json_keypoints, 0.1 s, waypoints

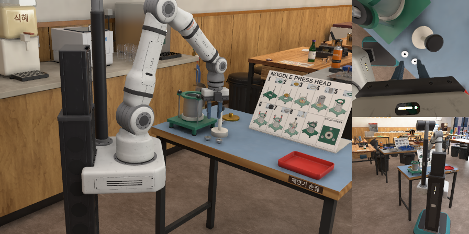R 401 208 113, 1 0 -100, 99 11 0, 34. Base. Camera 49 -1415 656, 11 94 -32, 99 -11 3
{"arm": {"points": [400.5, 208.6, 233.1, 374.4, 205.0, 113.0, 427.9, 211.0, 113.2]}, "base": [0.0, 0.0, 0.000]}

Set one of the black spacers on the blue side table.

{"arm": {"points": [385.0, 240.8, 293.1, 358.2, 245.9, 173.2, 410.7, 234.0, 173.0]}, "base": [0.3, 0.0, 0.000]}
